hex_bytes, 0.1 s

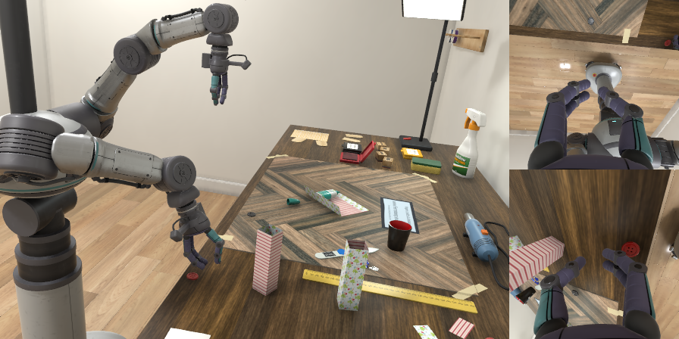R -50 423 669, 41 91 -10, -88 42 21, 18, tips 0 -15 96, 8 14 97, -8 14 97. L -70 185 953, 0 100 0, -23 0 -97, 8, tips 0 10 96, 8 -9 97, -8 -9 97. Camera 1226, 3 34 94, 100 -7 0

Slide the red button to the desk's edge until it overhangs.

809810820800800800C94800800800800800800800800800800800800800800800E6F800800800800800800800800800
